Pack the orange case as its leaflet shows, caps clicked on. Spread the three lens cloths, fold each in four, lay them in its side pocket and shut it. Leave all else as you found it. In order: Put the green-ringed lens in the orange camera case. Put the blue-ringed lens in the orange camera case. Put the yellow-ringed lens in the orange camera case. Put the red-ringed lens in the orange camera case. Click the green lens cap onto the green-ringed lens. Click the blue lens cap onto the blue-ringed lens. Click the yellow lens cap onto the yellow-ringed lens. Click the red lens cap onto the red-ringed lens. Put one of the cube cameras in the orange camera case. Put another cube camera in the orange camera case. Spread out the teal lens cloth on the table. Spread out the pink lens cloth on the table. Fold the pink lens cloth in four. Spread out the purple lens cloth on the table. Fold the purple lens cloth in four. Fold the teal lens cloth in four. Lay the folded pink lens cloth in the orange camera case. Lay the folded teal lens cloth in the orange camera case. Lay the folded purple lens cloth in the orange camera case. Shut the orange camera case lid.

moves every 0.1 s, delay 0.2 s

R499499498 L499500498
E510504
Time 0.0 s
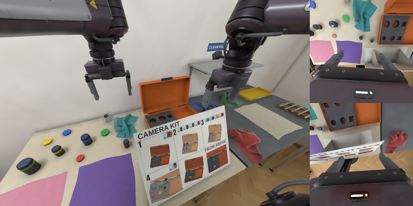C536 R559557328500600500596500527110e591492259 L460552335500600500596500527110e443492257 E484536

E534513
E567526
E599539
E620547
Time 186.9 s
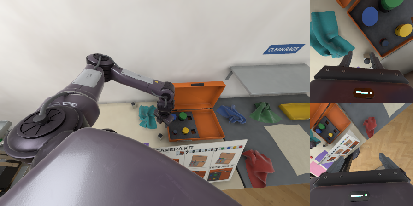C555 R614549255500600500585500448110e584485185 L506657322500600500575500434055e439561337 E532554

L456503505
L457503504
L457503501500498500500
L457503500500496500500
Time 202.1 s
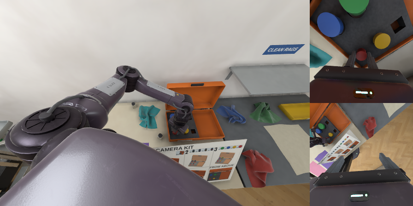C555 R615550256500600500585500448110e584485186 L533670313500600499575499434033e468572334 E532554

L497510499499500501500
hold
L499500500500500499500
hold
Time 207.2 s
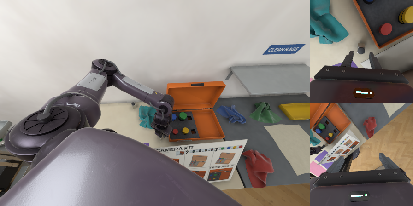C555 R614550255500600500585500448110e584485186 L507661305500600500584500446049e445567337 E532554

hold
hold
L499502500
L499504500
L499508499
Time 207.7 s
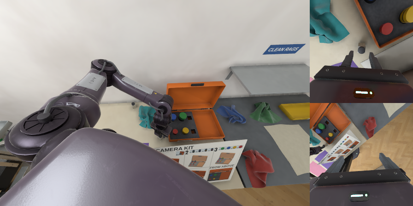C555 R614550255500600500585500448110e584485185 L507661305500600500584500446049e445567337 E532554

L500512499
L500516500500501500500
L499519500
L499518499
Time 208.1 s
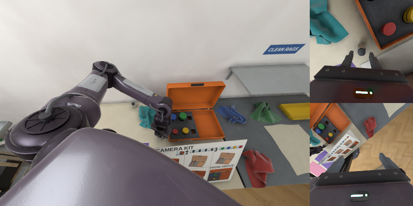C555 R614550255500600500585500448110e584485185 L507667305500600500584500446049e446570336 E532554

L499514499500500500500
L499509499
L500504500
L500502500
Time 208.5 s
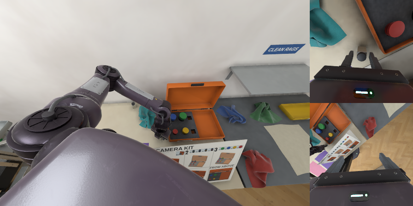C555 R614550255500600500585500448110e584485185 L507673305500600500584500445049e447573335 E532554

hold
hold
L499499499500500500494
hold
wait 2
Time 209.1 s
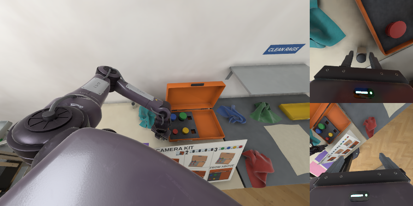C555 R614550255500600500585500448110e584485185 L507674305500600500584500445049e447573335 E532554

L499499500500500500494
hold
L499500500500500500494
L499500499
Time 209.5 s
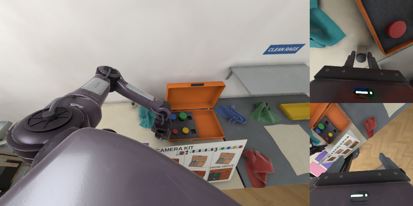C555 R614550255500600500585500448110e584485185 L507674305500600500584500445037e447573335 E532554

L499500499500500500494
L499499499
hold
hold
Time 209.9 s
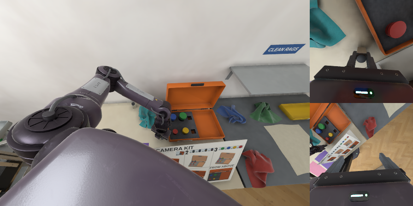C555 R614550255500600500585500448110e584485185 L507674305500600500584500445029e447573335 E532554

L499496500500501500494
L499491500
L500483501500502499500e500489503
L501476502500503499500
L502468503500505500500
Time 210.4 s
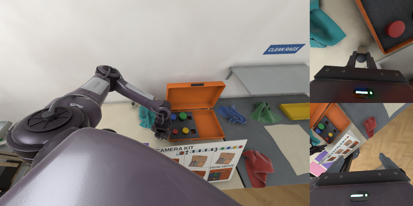C555 R614550255500600500585500448110e584485185 L507671305500600500583500444028e446571335 E532554

L504465505500506500500
L512471507500509500500e512481505
L521480508500513500500e525478505
L529489510501515500500e530482504
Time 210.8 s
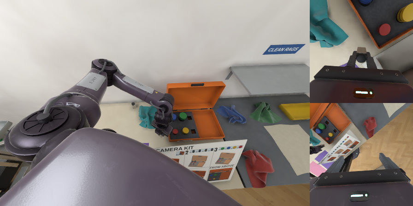C555 R614550255500600500585500448110e584485185 L509658307501600500578499438028e448563338 E532554

L533494511501516500500
L534496511500517500500
L534496511500517500500
L535497509500516500500
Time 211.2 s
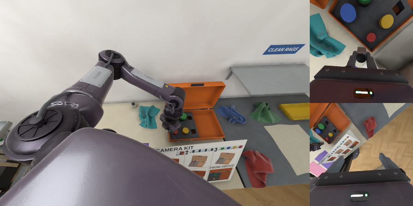C555 R614550255500600500585500448110e584485185 L523653312500600500561500421028e461558338 E532554

L536497506500516499500
L538498502501516499500
L539500499501516500500
L540501496500516500500e541496484
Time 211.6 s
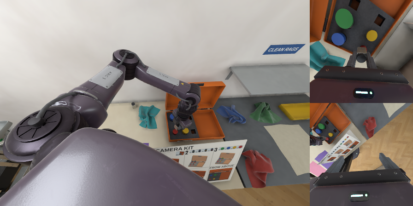C555 R614550255500600500585500448110e584485185 L539652316500600500539500408028e475557335 E532554

L540501496500516499500
L536504497501515499500
L530510497500513499500
L518516498500507500500
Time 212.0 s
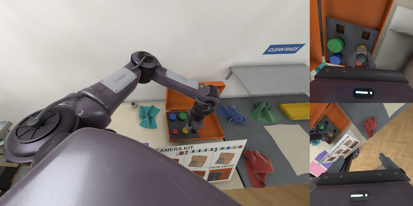C555 R614550255500600500585500448110e584485185 L557653314500600500515500401028e492556327 E532554

L508519499
L502516499500500499500
L499510500
hold
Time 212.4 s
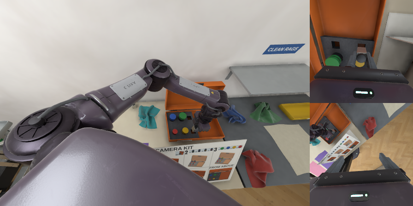C555 R614550255500600500585500448110e583485185 L565661314500600500506500400028e498561322 E532554

L499500499
hold
hold
hold
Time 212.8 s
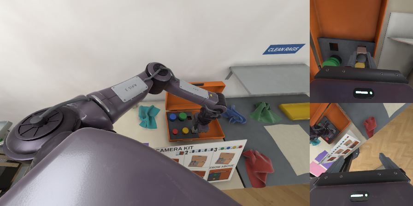C555 R614550255500600500585500448110e584485185 L565663314500600500506500400028e498562322 E532554

L498500500
L497501500
hold
L498501499
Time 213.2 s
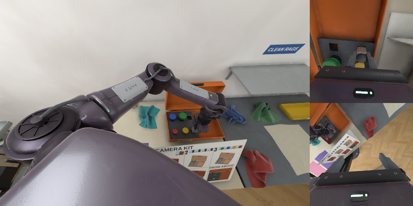C555 R614550255500600500585500448110e584485185 L565663314500600500506500400028e498562322 E532554

L499503499
L499504500
L499504500
L498505500
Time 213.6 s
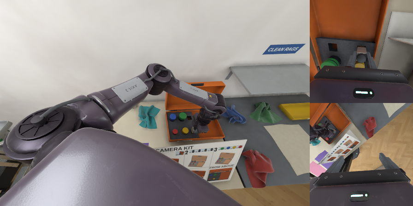C555 R614550255500600500585500448110e584485185 L565665314500600500506500400028e498563322 E532554

L498505499
L498504499
L499504500
L499504500
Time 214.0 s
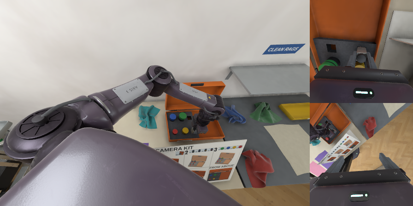C555 R614550255500600500585500448110e584485185 L565667313500600500506500400028e499564321 E532554

L498504500
L498505500
L498505499
L499504499
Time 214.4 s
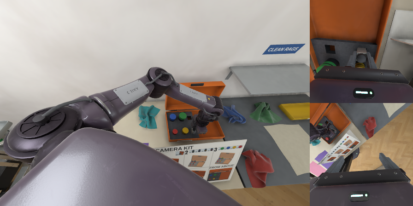C555 R614550255500600500585500448110e584485185 L565670314500600500506500400028e499566320 E532554

L499504500
L499504500
hold
hold
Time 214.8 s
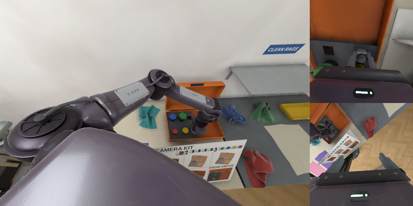C555 R614550255500600500585500448110e584485185 L565672314500600500506500400028e500567319 E532554

hold
L498500499500500500514
hold
hold
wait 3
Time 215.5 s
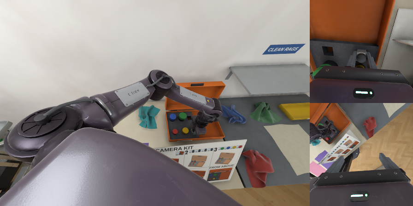C555 R614550255500600500585500448110e584485185 L565673314500600500506500400042e500567319 E532554

L499497500
L499495500
L498490500
L498484500
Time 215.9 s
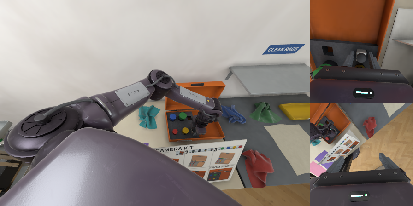C555 R614550255500600500585500448110e584485185 L565672314500600500506500400042e500567319 E532554

L499481500e499487504
L498481499
L498483499
L499488499
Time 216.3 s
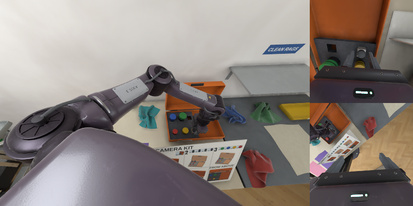C555 R614550255500600500585500448110e584485185 L565664314500600500506500400042e498562322 E532554

L499493500
hold
hold
hold
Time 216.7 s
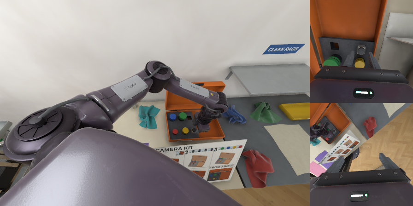C555 R614550255500600500585500448110e584485185 L565661314500600500506500400042e498560322 E532554

L495499500500499500506
L490497501500497500500
L484495502500494500500
L477493504500491500500
L468491506500488500500
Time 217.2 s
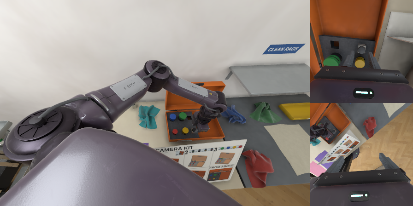C555 R614550255500600500585500448110e583485185 L562660314500600500509500400042e494560325 E532554

L461489507500485500500
L459489507500484500500e463493518
L459490508500484500500
L460492509500484500500
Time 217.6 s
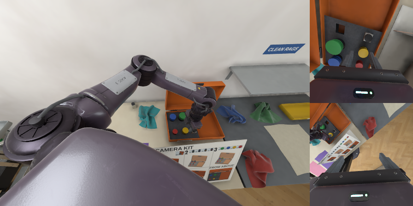C555 R614550255500600500585500448110e584485185 L548656317500600500529500404048e479558333 E532554

L460495510500484500500
L459497513500484501500
L459499514500484501500
L459500514500484500500
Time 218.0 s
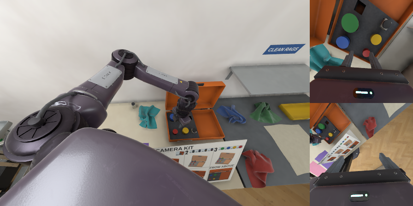C555 R614550255500600500585500448110e584485185 L531654321500600501552500415048e462558338 E532554

L459499514500484500500e461497500
L460499515500484500500e461495498
L460500515500484500500e462497495
L460500514500484500500e461497493
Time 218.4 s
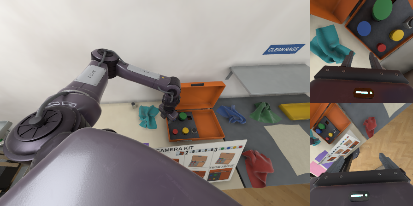C555 R614550255500600500585500448110e584485185 L513653328500600500572500430048e443557338 E532554

L461499514500484500500e463496491
L463500514500484500500e467496490
L466500514501484500500
L471501514503485500500
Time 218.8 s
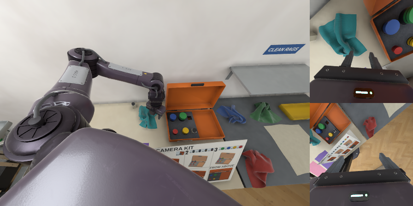C555 R614550255500600500585500448110e584485185 L496653335500600500587500450048e426555334 E532554

L476501514505485500500
L479502513506485500500
L481502513506485500500
L482502514506485500500
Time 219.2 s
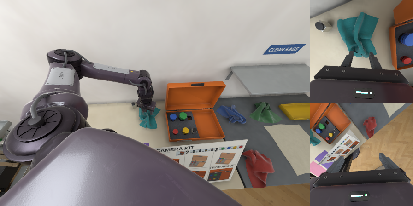C555 R614549255500600500585500448110e584485185 L484654341500600506596502472048e416554329 E532554

L482502514507485500500
L481502513507485500500
L481502513506485500500
L481501514506486500500
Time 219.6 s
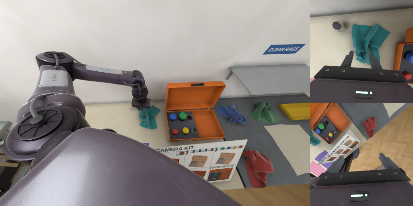C555 R614549255500600500585500448110e584485185 L476655348497599515600503496048e411554326 E532554

L481501513506486500500
L482502512506485500500
L483502513506485500500e493508494
L483503514506487500500e492517490
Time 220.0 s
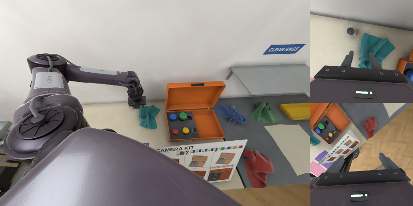C555 R614549255500600500585500448110e584485185 L467656354493597523598502519048e407555323 E532554

L481505515505488500500e491520488
L484508516503492500500e495516492
L488511517e501507499
L493509513501500500500e502503501
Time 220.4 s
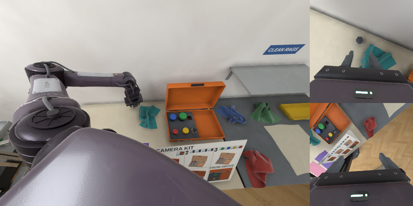C555 R614550255500600500585500448110e585485185 L459659361488595528593500538048e403562319 E532554

L496505508
L498502503
hold
hold
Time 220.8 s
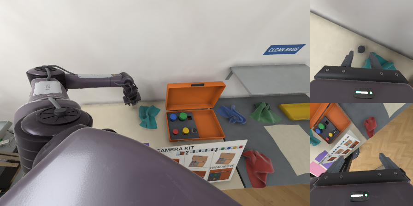C555 R615550255500600500585500448110e585485185 L456662367488595529592500539048e404562319 E532554

hold
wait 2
L501499499
L502499498
hold
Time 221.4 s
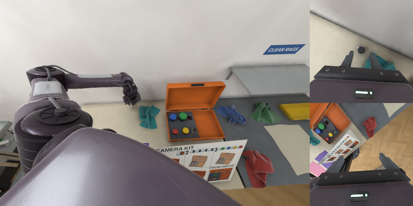C555 R614550255500600500585500448110e585485185 L456662367488595529592500539048e404562319 E532554

hold
hold
L499501500
L499503500
L499507501
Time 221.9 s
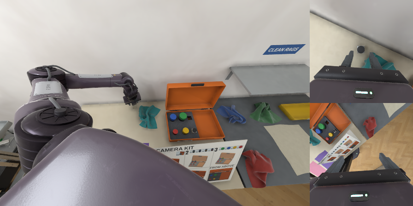C555 R614550255500600500585500448110e585485185 L457662367488595529592500538048e404563319 E532554

L498510502
L497514503
L497516505
L497515504
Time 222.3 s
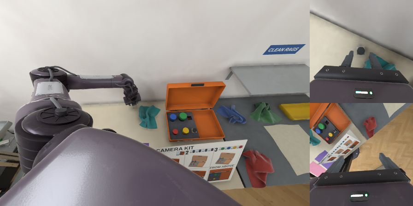C555 R614550255500600500585500448110e585485185 L456666368488595529592500538048e405564319 E532554

L497512502
L498507501500500500500
L500503500
L500501500
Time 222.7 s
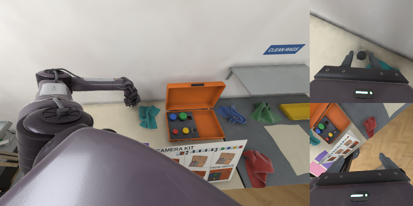C555 R614550255500600500585500448110e585485185 L455673369488595529592500539048e406567320 E532554

hold
hold
L500499499500500500494
hold
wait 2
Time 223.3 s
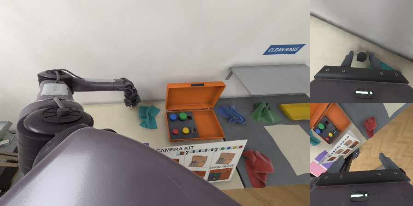C555 R614550255500600500585500448110e585485185 L455674370488595529592500539048e407567320 E532554

hold
L501499499500500500494
hold
L500499499500500500494
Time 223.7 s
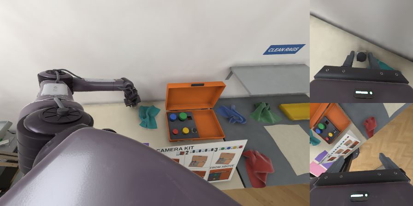C555 R614550255500600500585500448110e585485185 L455674370488595529592500539037e407567320 E532554

hold
L499499499500500500494
hold
hold
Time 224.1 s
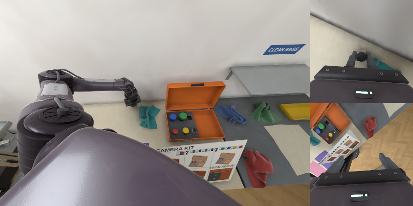C555 R614550255500600500585500448110e585485185 L455674370488595528592500538029e407567320 E532554

hold
L500499499501500500494
hold
L500499499500500500500
hold
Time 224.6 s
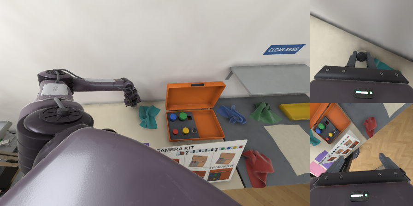C555 R614550255500600500585500448110e585485185 L455674370488595529592500539029e407567320 E532554

L501498498
L501495498
L500491497
L501483495
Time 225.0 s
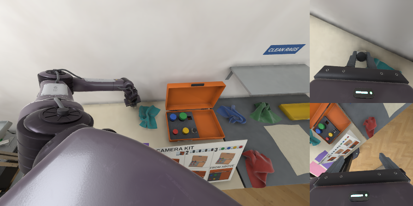C555 R614550255500600500585500448110e585485185 L455673370488595529592500538028e406567320 E532554

L502476493
L505471490500501500500
L510470487500503500500
L514477485500509500500
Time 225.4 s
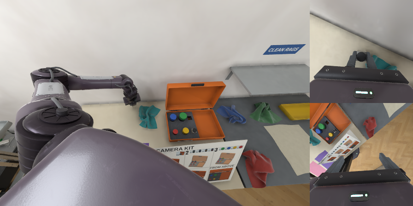C555 R614550255500600500585500448110e585485185 L457664367488595529593500538028e404563319 E532554

L519486485500514500500
L522491483500517500500
L524493482500517500500
L523494482500517500500
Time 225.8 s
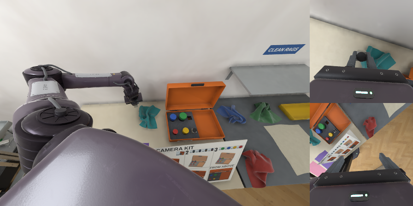C555 R614550255500600500585500448110e585485185 L464656361494595531598500519028e402561318 E532554

L523494482500517500500
L523493482500516500500e505500505
L523493482500516500500
L523493482500517500500
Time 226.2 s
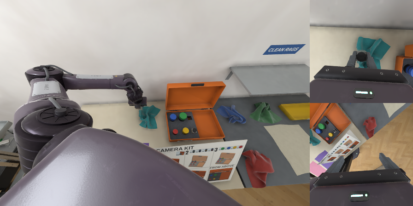C555 R614550255500600500585500448110e585485185 L475654353502595531600500494028e404562319 E532554

L523494482500517500500
L523493482500517500500
L523493482500517500500
L524494483500516499500
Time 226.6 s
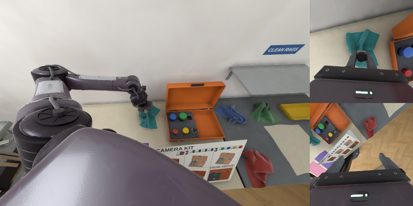C555 R614550255500600500585500448110e585485185 L485651345510595530595500468028e407563321 E532554

L525495486500516499500
L526496490500517500500
L528497493500517500500
L529498495500516500500e521505512
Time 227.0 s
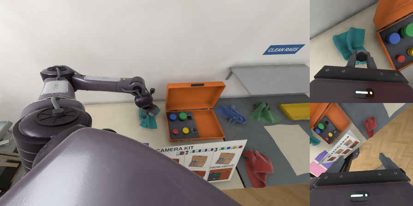C555 R614550255500600500585500448110e585485185 L496649339517595526583500445028e411566324 E532554

L530498496500516500500
L530498496500517500500
L530498495500517500500
L530498496500517499500
